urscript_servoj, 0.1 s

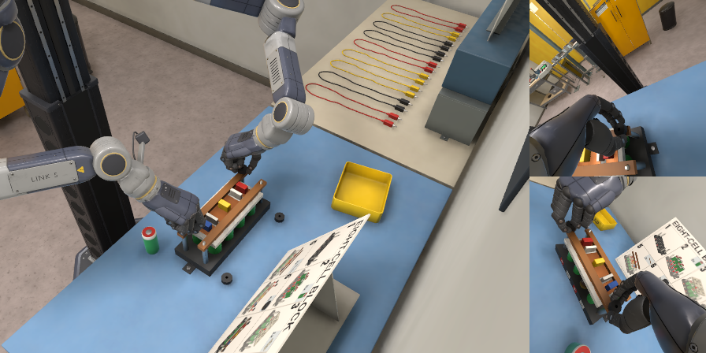R joints 66 59 -116 116 30 -53 38, 402 -122 115, -1 -1 -100, 86 50 -1, 17, tips 16 30 124, 24 61 126, 6 62 125, -10 41 61, -21 40 55. L joints 24 71 -100 68 108 -92 -120, 404 98 115, 1 1 -100, 96 26 1, 17, tips 14 -31 124, 25 -63 125, 5 -63 125, -10 -40 62, -21 -40 56. Torso joints 721. Base. Camera 829 -519 889, -34 59 -73, 83 55 5
servoj([1.1434, 1.0345, -2.0186, 2.0206, 0.5165, -0.9237, 0.6600]) # right
rq_move(210) # right
set_thumb([0.016, 0.030, 0.124]) # right
set_index([0.024, 0.061, 0.126]) # right
set_middle([0.006, 0.062, 0.125]) # right
set_ring([-0.010, 0.041, 0.061]) # right
set_little([-0.021, 0.040, 0.055]) # right
servoj([0.4105, 1.2478, -1.7419, 1.1881, 1.8854, -1.6129, -2.0998]) # left
rq_move(210) # left
set_thumb([0.014, -0.031, 0.124]) # left
set_index([0.025, -0.063, 0.125]) # left
set_middle([0.005, -0.063, 0.125]) # left
set_ring([-0.010, -0.040, 0.062]) # left
set_little([-0.021, -0.040, 0.056]) # left
set_torso([0.721])
set_base([0.000, 0.000, 0.0000])

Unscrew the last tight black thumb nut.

servoj([1.0696, 1.2660, -2.0557, 1.9409, 0.9038, -0.6334, 0.2963]) # right
rq_move(249) # right
set_thumb([0.016, 0.044, 0.120]) # right
set_index([0.022, 0.052, 0.123]) # right
set_middle([0.006, 0.057, 0.122]) # right
set_ring([-0.010, 0.042, 0.058]) # right
set_little([-0.021, 0.040, 0.054]) # right
servoj([0.5417, 1.2208, -1.7281, 1.2801, 1.9043, -1.4793, -1.8681]) # left
rq_move(250) # left
set_thumb([0.017, -0.046, 0.120]) # left
set_index([0.023, -0.055, 0.123]) # left
set_middle([0.005, -0.057, 0.123]) # left
set_ring([-0.010, -0.040, 0.059]) # left
set_little([-0.021, -0.040, 0.054]) # left
set_base([0.000, 0.000, -0.0005])
